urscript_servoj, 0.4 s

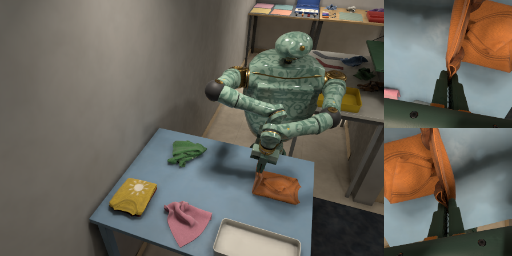R joints 115 22 -110 121 121 -91 135, 377 -80 163, 5 -10 -99, -21 -97 8, 4. L joints 95 -10 -88 57 121 -104 -93, 513 -111 162, -2 -9 -100, 20 98 -9, 4. Torso joints 309. Base. Camera 1443 -262 1072, -79 -13 -60, -15 99 -2
servoj([2.0059, 0.3848, -1.9284, 2.1105, 2.1113, -1.5809, 2.3478]) # right
rq_move(245) # right
servoj([1.6553, -0.1720, -1.5411, 0.9867, 2.1169, -1.8087, -1.6201]) # left
rq_move(245) # left
set_torso([0.309])
set_base([0.000, 0.000, 0.0000])

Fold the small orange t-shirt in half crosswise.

servoj([1.9997, 0.2883, -1.9356, 2.0284, 2.1472, -1.5941, 2.3560]) # right
rq_move(255) # right
servoj([1.6377, -0.0820, -1.5345, 1.0782, 2.1027, -1.7713, -1.6375]) # left
rq_move(255) # left
set_base([0.000, 0.000, 0.0005])
